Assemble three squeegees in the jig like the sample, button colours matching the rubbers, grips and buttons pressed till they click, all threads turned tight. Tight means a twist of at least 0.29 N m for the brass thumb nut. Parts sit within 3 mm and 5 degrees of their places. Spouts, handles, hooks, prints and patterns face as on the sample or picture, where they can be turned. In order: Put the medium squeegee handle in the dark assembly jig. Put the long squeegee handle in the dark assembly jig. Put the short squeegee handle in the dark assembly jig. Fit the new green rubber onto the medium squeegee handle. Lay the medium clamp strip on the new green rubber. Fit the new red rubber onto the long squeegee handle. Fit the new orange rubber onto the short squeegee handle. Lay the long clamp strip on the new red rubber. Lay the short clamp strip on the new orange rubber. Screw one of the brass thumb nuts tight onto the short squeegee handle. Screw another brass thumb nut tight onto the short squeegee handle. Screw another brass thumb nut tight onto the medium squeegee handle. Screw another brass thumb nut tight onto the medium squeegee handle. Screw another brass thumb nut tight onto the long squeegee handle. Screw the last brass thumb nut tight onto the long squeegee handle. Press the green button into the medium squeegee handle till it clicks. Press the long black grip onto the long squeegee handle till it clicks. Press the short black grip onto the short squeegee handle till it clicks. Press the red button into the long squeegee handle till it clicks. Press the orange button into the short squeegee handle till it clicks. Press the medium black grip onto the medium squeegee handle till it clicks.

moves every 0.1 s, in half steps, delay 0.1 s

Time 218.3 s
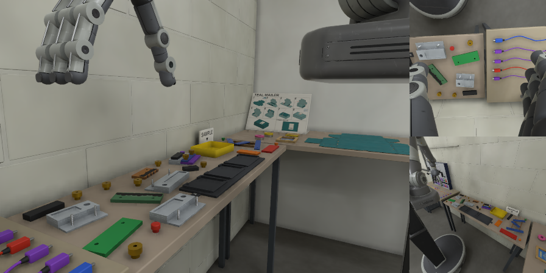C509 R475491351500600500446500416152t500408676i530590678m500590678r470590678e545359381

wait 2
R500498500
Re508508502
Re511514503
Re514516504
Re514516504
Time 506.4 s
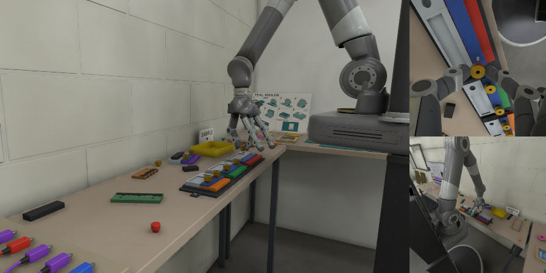C509 R538547504504600497566495425021t500477676i530611667m500521678r470613667e590398485

R504522500
R502516499500498500500
R500506500
hold
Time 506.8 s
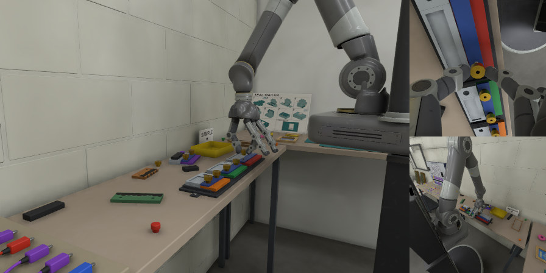C509 R539551504504600497573495432021t500477676i530611667m500521678r470613667e588400487

hold
R497504499
R497508499e496506516
R497508499e498506520
R500508500
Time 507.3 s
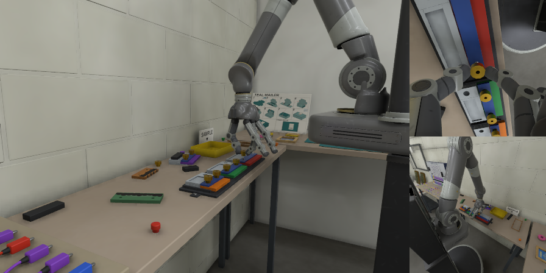C509 R539552504504600497573495432021t500477676i530611667m500521678r470613667e587400489

R500508500
R500508500
R500508500
R502506499
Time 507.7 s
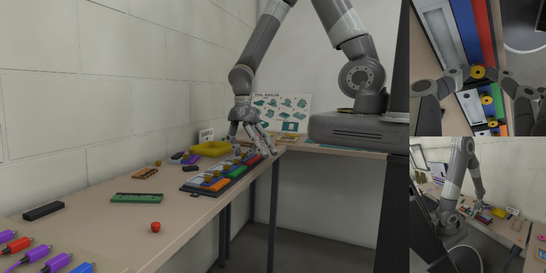C509 R539554504504600497573495432021t500477676i530611667m500521678r470613667e586401490

R500504500
Re503502510
hold
hold
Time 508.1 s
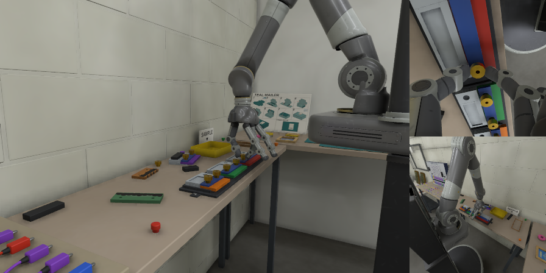C509 R539555504504600497573495432021t500477676i530611667m500521678r470613667e585402492

R500498500500522500500
R503498501500550500500
R503500501500578500500
R502500499500602500500
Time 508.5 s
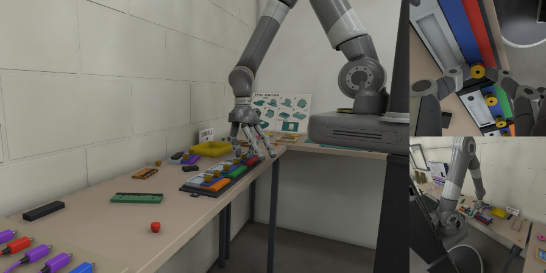C509 R539555504504600496564495423021t500477676i530611667m500521678r470613667e586401491

R502498499500612500500
R503500501500614500500
R503500501500614500500e494496469
R502500499500612500500
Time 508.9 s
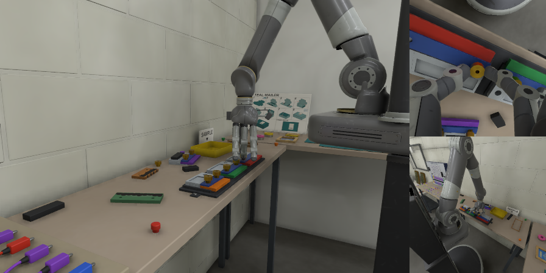C509 R539555504500600495480495402020t500476676i530611667m500520678r470613667e585401488

R502500499503610501500
R502500499502610499500
R500500500500608500500
R500500500500608500500
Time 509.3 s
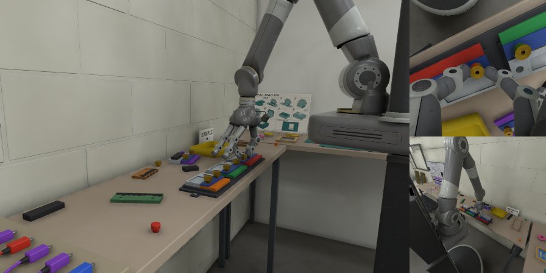C509 R539555504496600498413495451020t500477676i530611667m500520678r470613667e584400480

R499500498500608500500
R499500498502608499500
R500500500502606499500e481506451
R499500498501608502500
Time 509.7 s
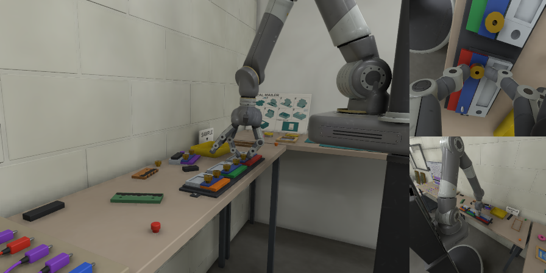C509 R539555504496600502405496532020t500477676i530611667m500520678r470613667e581400473

R499500498501610502500
R500500500502612499500
R500500500502612499500
R497500499500612500500e471524441
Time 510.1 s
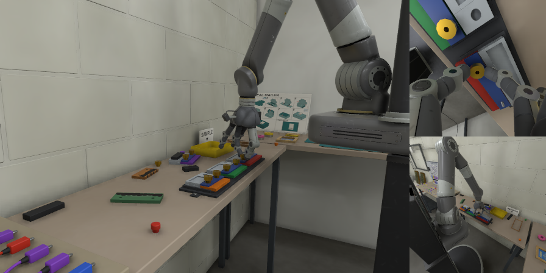C509 R539555504498600504452495587020t500477676i530611667m500520678r470613667e577403462

R500500500500612500500
R500500500502612499500
R500500500503614501500
R500500500501612502500
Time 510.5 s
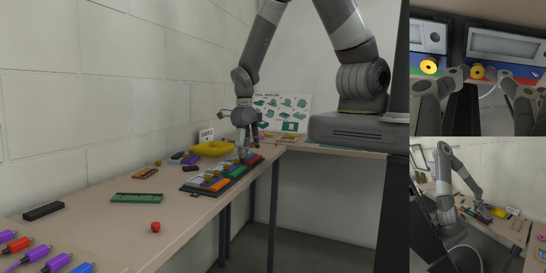C509 R539555504503600505546495589020t500477676i530611667m500520678r470613667e570409449

R500500500500612500500
R501500502500612500500
R501500502502612499500
R500500500500612500500
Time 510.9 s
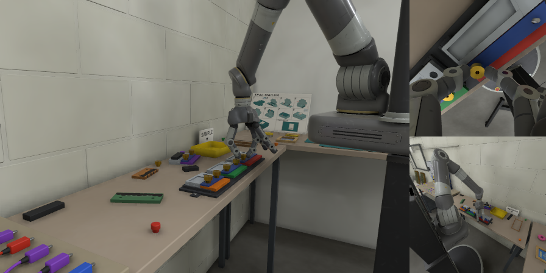C509 R539555504505600501597494522020t500477676i530611667m500520678r470613667e563418437

R500500500500614500500
R501500502500614500500
R501500502500596500500
R501500502500572500500
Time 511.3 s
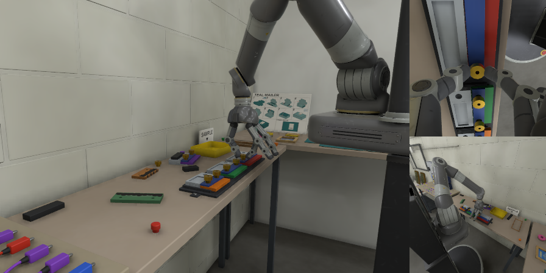C509 R539555504505600497579494439020t500477676i530611667m500520678r470613667e556430427

R500500500500544500500
R502500499
R502500499500502500500
hold
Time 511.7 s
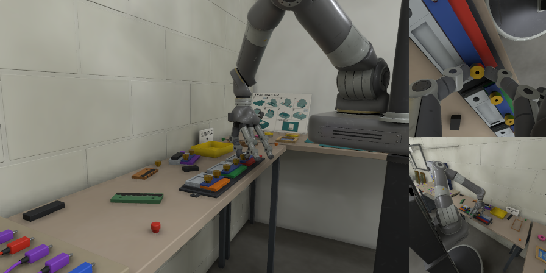C509 R539555504503600496552495415020t500477676i530611667m500520678r470613667e554435424

Ri500499501m500497499r500505496
R500500500500496500500t500501500m500498500r500502499
R500500500500490500500t500499500i500500499m500501500r500501500
R500500500500474500500t500498500i500500499m500502500
